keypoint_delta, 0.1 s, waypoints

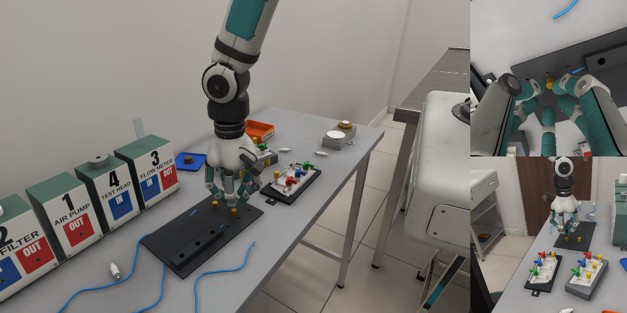R -21 387 523, 0 100 1, -90 0 43, 25, tips 0 -20 147, 19 -6 147, 12 16 146, -12 17 147, -20 -6 147. Camera 452, -2 49 87, 100 5 0

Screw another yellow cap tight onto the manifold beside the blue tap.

R501502500496501505501501495t500500500i500500500m500500500r500500499l500500500
